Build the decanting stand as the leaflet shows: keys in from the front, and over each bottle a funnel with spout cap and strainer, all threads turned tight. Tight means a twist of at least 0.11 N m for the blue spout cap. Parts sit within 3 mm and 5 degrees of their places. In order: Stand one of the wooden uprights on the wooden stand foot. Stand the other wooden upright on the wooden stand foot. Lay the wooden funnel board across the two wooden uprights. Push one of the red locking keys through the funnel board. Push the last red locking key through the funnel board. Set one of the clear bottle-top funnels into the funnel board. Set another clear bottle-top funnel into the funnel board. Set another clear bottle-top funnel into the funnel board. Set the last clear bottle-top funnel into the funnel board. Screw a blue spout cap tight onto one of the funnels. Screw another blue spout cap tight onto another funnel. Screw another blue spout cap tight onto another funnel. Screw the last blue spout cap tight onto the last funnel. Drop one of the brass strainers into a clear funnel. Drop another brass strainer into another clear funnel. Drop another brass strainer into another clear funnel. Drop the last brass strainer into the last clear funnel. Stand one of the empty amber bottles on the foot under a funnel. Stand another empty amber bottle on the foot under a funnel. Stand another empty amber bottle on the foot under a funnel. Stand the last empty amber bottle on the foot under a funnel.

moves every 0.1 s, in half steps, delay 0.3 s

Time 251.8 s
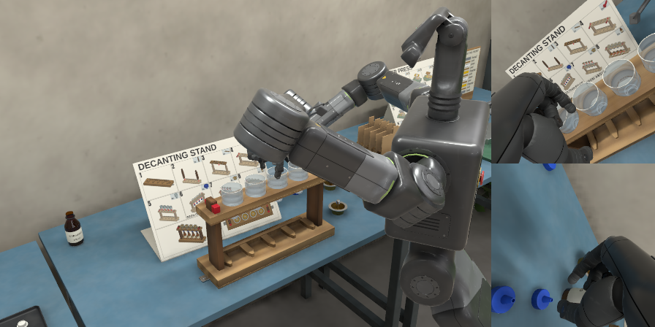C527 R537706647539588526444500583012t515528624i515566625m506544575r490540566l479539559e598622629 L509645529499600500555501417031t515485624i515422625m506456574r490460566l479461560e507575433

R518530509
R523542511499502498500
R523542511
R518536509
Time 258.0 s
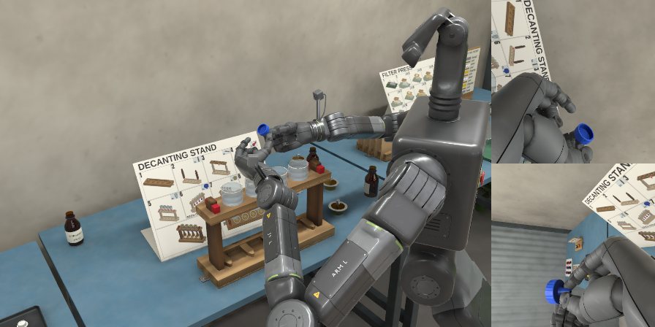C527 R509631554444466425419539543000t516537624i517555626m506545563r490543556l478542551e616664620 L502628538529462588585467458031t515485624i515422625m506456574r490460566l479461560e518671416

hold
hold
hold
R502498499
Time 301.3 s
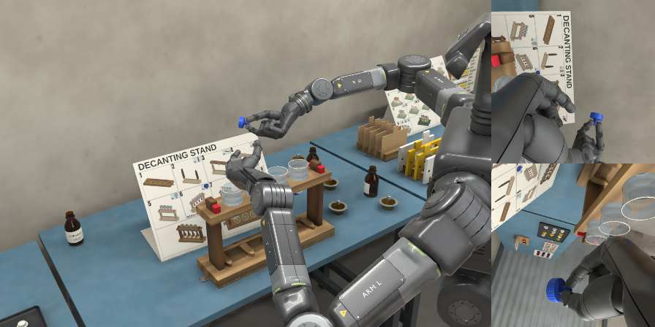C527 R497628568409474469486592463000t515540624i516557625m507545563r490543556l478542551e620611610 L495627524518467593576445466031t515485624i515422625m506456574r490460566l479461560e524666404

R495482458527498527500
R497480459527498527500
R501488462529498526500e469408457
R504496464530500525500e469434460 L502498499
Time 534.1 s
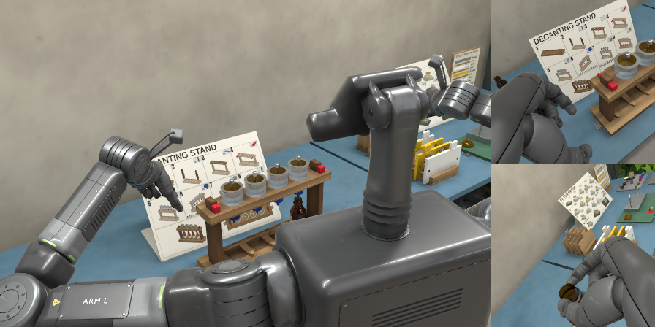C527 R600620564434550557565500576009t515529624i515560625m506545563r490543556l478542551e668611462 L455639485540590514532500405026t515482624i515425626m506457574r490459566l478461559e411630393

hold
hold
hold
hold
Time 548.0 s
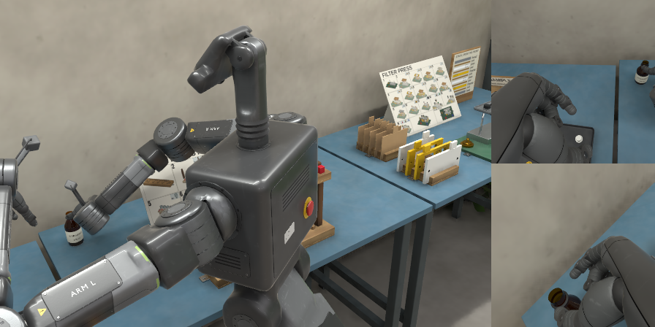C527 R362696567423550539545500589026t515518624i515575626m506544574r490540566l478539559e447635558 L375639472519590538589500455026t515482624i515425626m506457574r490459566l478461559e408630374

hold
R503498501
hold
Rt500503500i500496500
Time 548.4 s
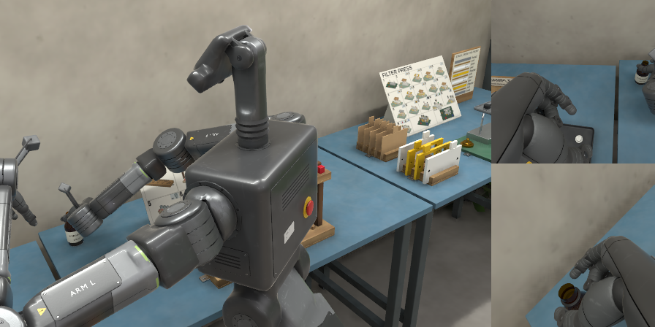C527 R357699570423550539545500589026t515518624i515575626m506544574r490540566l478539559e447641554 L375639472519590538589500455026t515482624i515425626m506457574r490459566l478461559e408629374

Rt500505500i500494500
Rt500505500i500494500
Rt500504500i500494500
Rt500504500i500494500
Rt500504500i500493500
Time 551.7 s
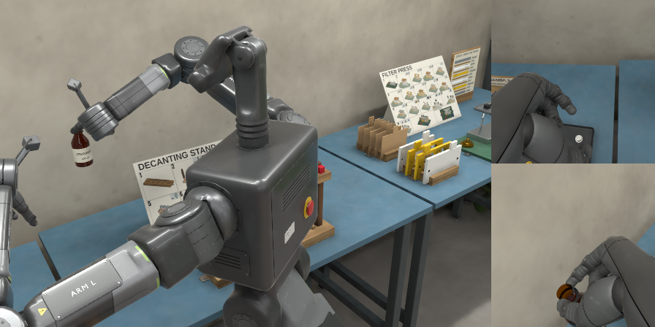C527 R383622557422550539545500590009t516529624i516560626m506545563r489543556l478542551e462583568 L375639472519590538589500455026t515482624i515425626m506457574r490459566l478461559e408630374

hold
hold
B495502495
B486506487
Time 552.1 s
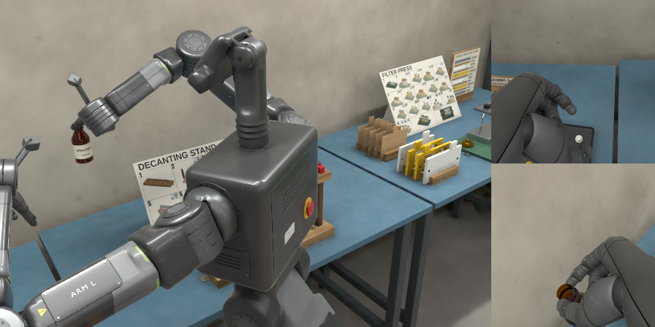C527 R384620556423550539545500590009t516529624i516560626m506545563r489543556l478542551e463579566 L375639472519590538589500455026t515482624i515425626m506457574r490459566l478461559e408630374

B476511478
B466516469
B457520462
B450523455
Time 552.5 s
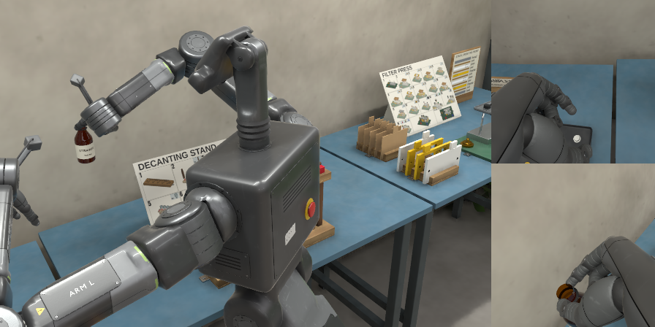C527 R388621557424551540547500588009t516529624i516560626m506545563r489543556l478542551e466579565 L376639473521591537588500453026t515482624i515425626m506457574r490459566l478461559e408630373

B445526450
B441528445
B439530443
B437531441
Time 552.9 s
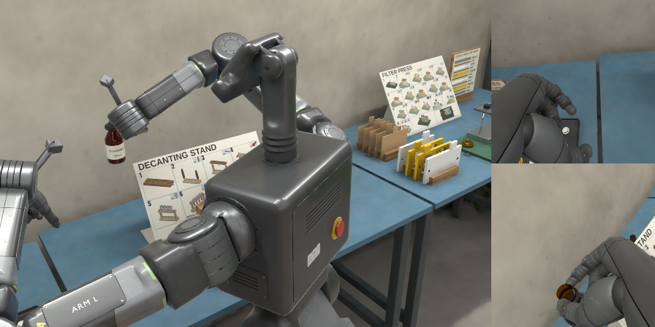C527 R412620552429550549557500582009t516529624i516560626m506545563r489543556l478542551e487578553 L390639469524590535582500443026t515482624i515425626m506457574r490459566l478461559e410630368

B437531442
B439529444
B444527448
B449524452
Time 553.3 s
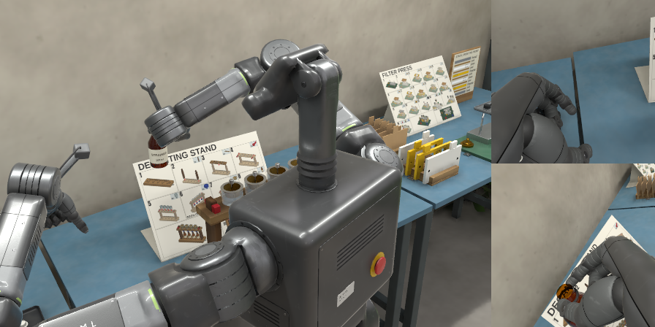C527 R442620543438550560570500572009t516529624i516560626m506545563r489543556l478542551e517579531 L408639465530590530571500430026t515482624i515425626m506457574r490459566l478461559e410630362

B456521459
B464517467
B473512476
B483507484
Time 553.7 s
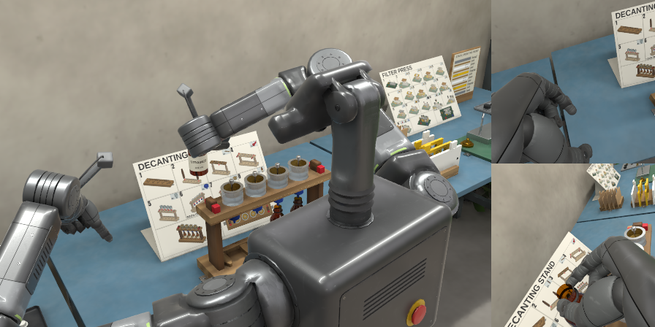C527 R468620529447550569579500561009t516529624i516560626m506545563r489543556l478542551e541579506 L422639457534590526560500420026t515482624i515425626m506457574r490459566l478461559e409630356

B493503493
hold
hold
hold
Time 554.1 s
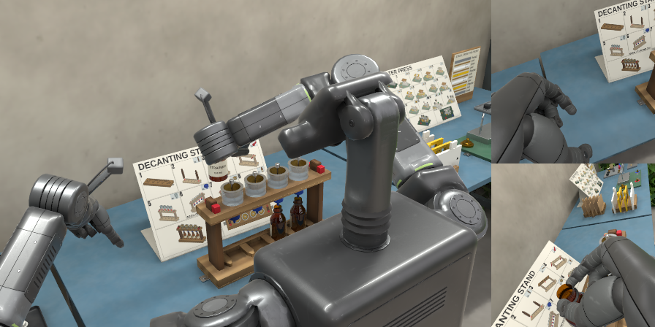C527 R479620522452550572583500555009t516529624i516560626m506545563r489543556l478542551e552579492 L428638453535590524555501416026t515482624i515425626m506457574r490459566l478461559e408630353

hold
hold
hold
hold
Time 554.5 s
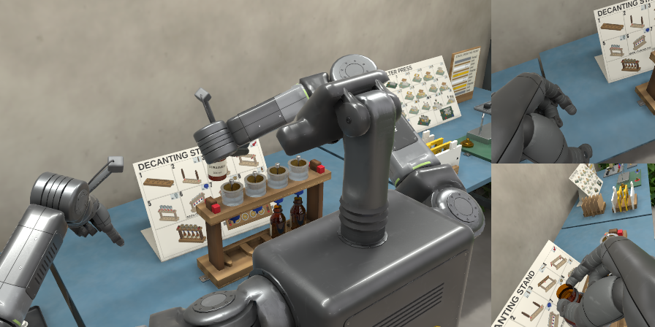C527 R478621524452550572583500556009t516529624i516560626m506545563r489543556l478542551e552579492 L428639455536590523555500416026t515482624i515425626m506457574r490459566l478461559e408630353

hold
R525498490500492500500
R548500479500484500500e553474504
R566514469500478500500e569470505
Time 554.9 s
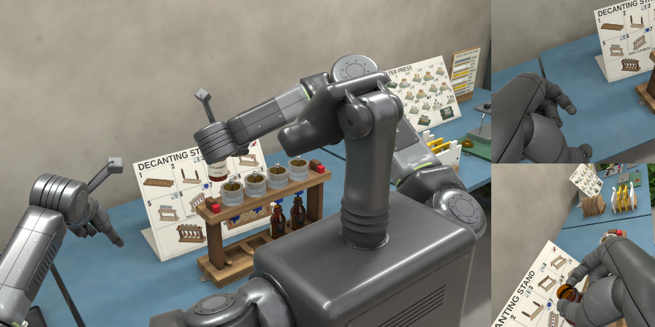C527 R478620523452550572583500556009t516529624i516560626m506545563r489543556l478542551e552579492 L428639454536590524555500416026t515482624i515425626m506457574r490459566l478461559e408630353

R569538468500476500500e564486511
R554570476500482500500e537514520
R532594488500488500500
R518606490498492499500t501519494i503482493
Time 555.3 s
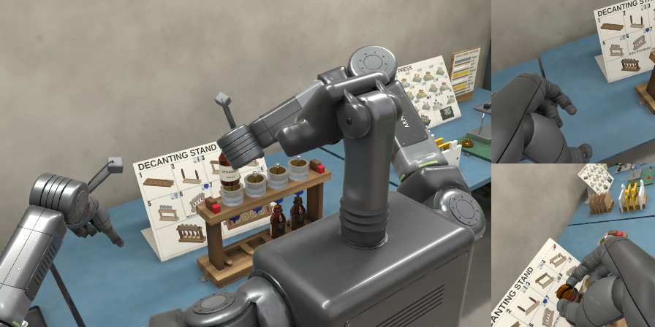C527 R487623518444550566576500565009t516529624i516560626m506545563r489543556l478542551e561575493 L428639454536590523555500416026t515482624i515425626m506457574r490459566l478461559e408630353

R517604492498494499500t501517495i503484494
R520602492500494500500t500510497i501490497
R523602491500494500500
R524602489500494500500i501489497
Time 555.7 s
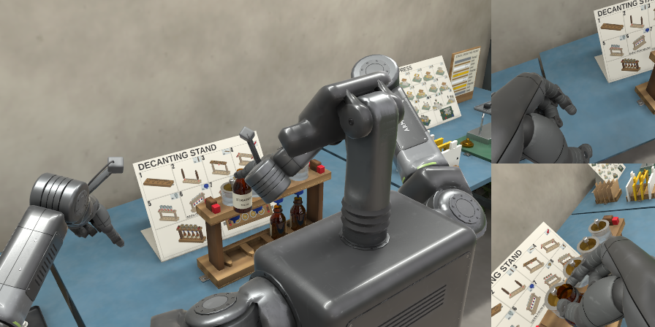C527 R493642515438550561570500571009t516529624i516560626m506545563r489543556l478542551e564581498 L428639454536590523555500416026t515482624i515425626m506457574r490459566l478461559e408630352

R523602491500494500500t502511498e471562515
R521604490499492502500e470566509
R518600495499492502500t502512497i502488496
R507594512498494499500t501511497i502489496e490572512
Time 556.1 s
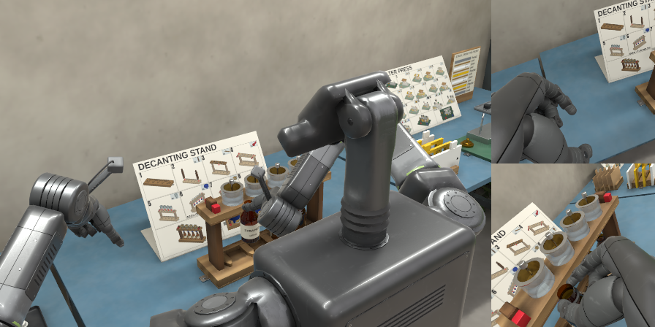C527 R497663513436550558567500574010t515528624i515561626m506545563r489543556l478542551e559594502 L428639454536590523555500416026t515482624i515425626m506457574r490459566l478461559e408630353

R492582533500496500500t501513497i502487496e496566509 Le501494498
R475556553500498500500t501515496i502485495
R463530564t502518495i503483494
R464508558t502519494i503481493
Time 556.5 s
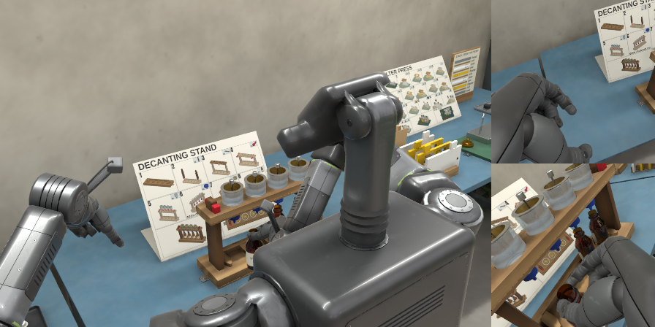C527 R499684514433550555563500577010t515528624i516560626m506545563r489543556l478542551e554608504 L428639454536590524555500416026t515482624i515425626m506457574r490459566l478461559e408630353

R475502541t503521493i504479492
R488498521t503522493i504478491
R497496508
hold
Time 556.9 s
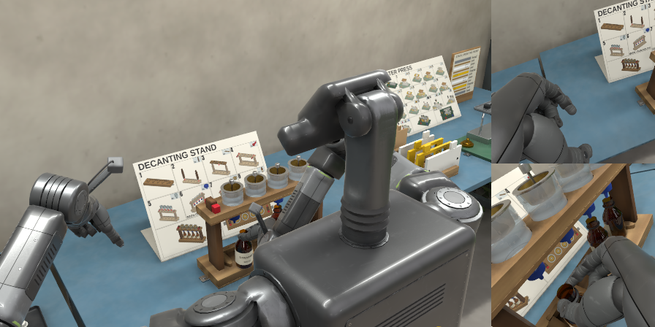C527 R492690526433550554563500578009t515529624i515560626m506545563r489543556l478542551e554614505 L428639454536590523555500416026t515482624i515425626m506457574r490459566l478461559e408630352

hold
R503498502501498498500
R502498504504498498500
R499498509
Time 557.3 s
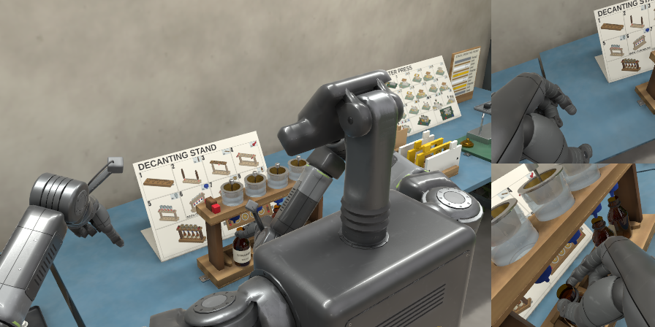C527 R490690527433550554563500578009t516529624i515560626m506545563r489543556l478542551e554614505 L428639454536590523555500416026t515482624i515425626m506457574r490459566l478461559e408630352

R496498514
R492498519
R488498521
R488498521
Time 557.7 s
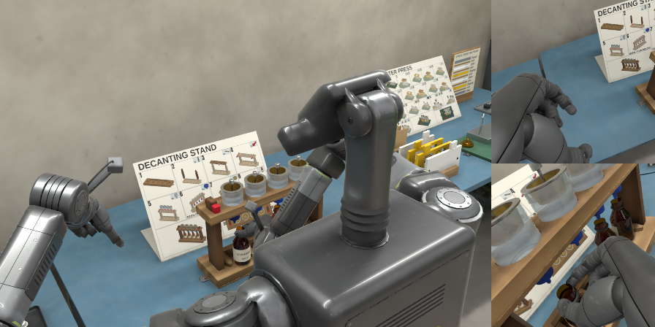C527 R490691529433550554562498578009t516529624i515560626m506545563r489543556l478542551e553614505 L428639454536590523555500416026t515482624i515425626m506457574r490459566l478461559e408630352

R488496521
R492498516
R496498509
R501500503
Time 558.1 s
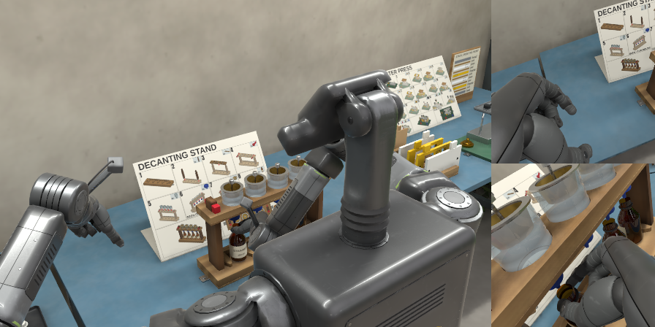C527 R487691533433550554562498578009t516529624i516560626m506545563r489543556l478542551e553614505 L428639454536590523555500416026t515482624i515425626m506457574r490459566l478461559e408630352

R502500501
hold
R503500499
hold
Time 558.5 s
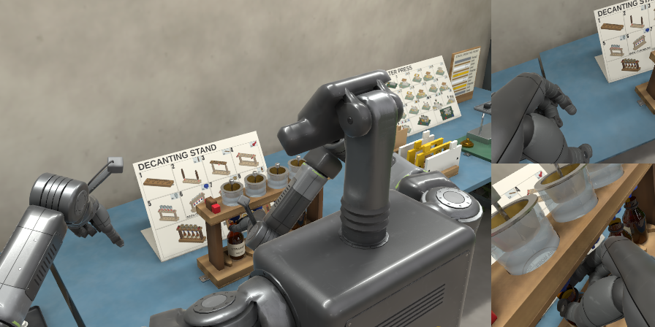C527 R486691535433550554562498578009t516529624i516560626m506545563r489543556l478542551e553614505 L428639454536590523555500416026t515482624i515425626m506457574r490459566l478461559e408630352

hold
Rt502517495i503483494
Rt501506499i501494499
Rt500499500i500501500
Rt500499500
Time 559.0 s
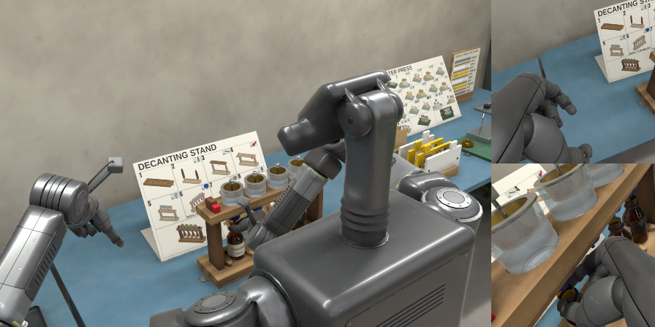C527 R486691535433550554562498578009t516529624i516560626m506545563r489543556l478542551e553615505 L428639454536590523555500416026t515482624i515425626m506457574r490459566l478461559e408630352

Rt500498499i500501499
Rt500498500i499502500
Rt500495500i499507500m500500502r500499501l500499501
Rt500492500i500511499r500499502l500500503
Rt500495500i500508499m500499507r500498506l500499503
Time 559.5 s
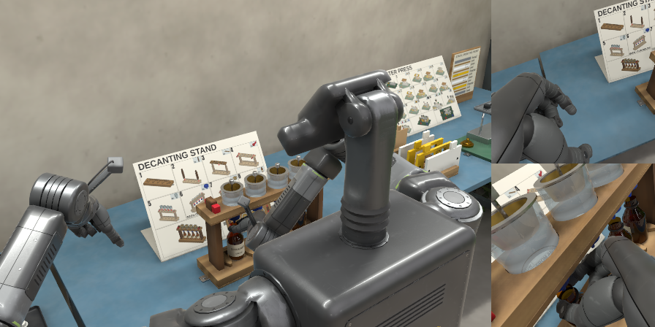C527 R486691535433550554562498578012t516526624i516562626m506545563r489543556l478542551e553615505 L428639454536590523555500416026t515482624i515425626m506457574r490459566l478461559e408630352

Rt500498500m500500506r500499504l501498506
R505498496m500500506r500499507
R519496482t500501500m500499505l500500503
R539494463r500499503l501500502
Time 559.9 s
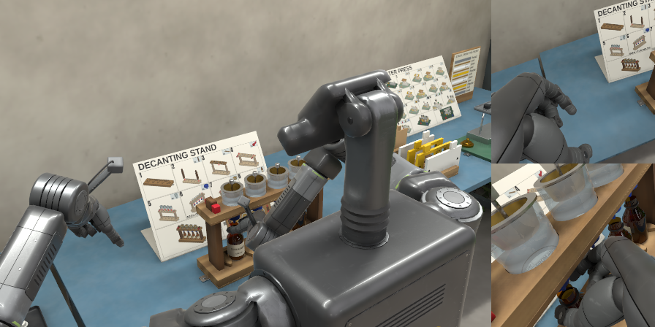C527 R486691535433550554562498578023t515520624i515572625m506544566r490542559l478541553e553615505 L428639454536590523555500416026t515482624i515425626m506457574r490459566l478461559e408630352

R561486447m500500502r500500502e520482506
R573474440m500500501l501500501
R572452445l500500501
R563428455
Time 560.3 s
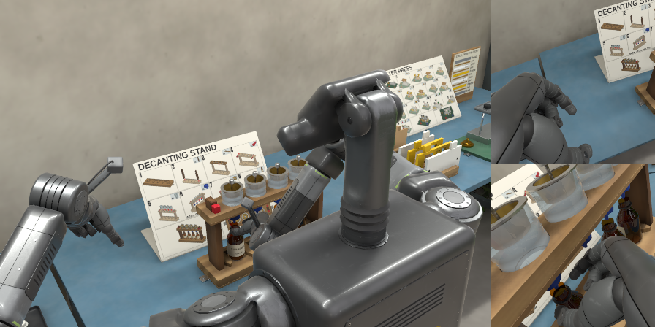C527 R489691532433550554562498578023t516520624i515573625m507543573r490540565l478540558e554614505 L428639454536590523555500416026t515482624i515425626m506457574r490459566l478461559e408630352

R541406474
R518394490
R504384498e545412482
R501386498
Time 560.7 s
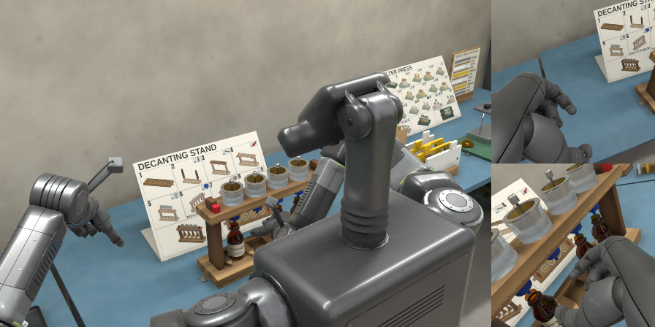C527 R503682521433550554562498579022t516521624i515573625m507543574r490540566l478539560e562606506 L428639454536590524555500416026t515482624i515425626m506457574r490459566l478461559e408630353

R500388500
R503398499
R503420499
R504442501
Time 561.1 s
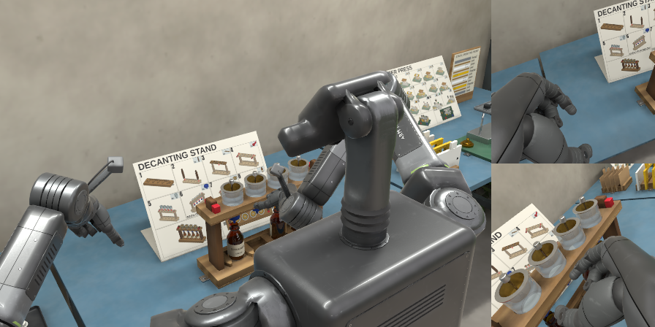C527 R505660519433550554562498579022t516521624i515573625m507543574r490540566l478539560e572590503 L428639454536590524555500416026t515482624i515425626m506457574r490459566l478461559e408630353

R502466501
hold
hold
hold
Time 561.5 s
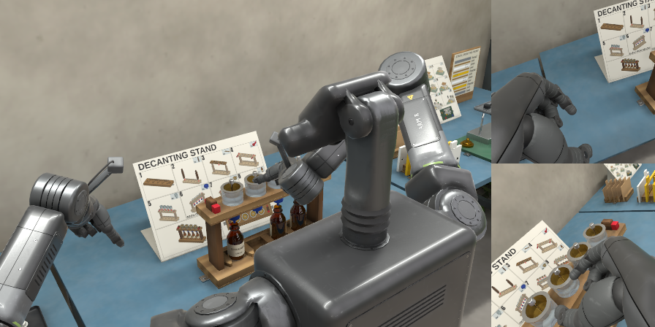C527 R505643519433550554562498578022t516521624i515573625m507543574r490540566l478539560e580580499 L428639454536590524555500416026t515482624i515425626m506457574r490459566l478461559e408630353

hold
hold
B502498501
B506493504
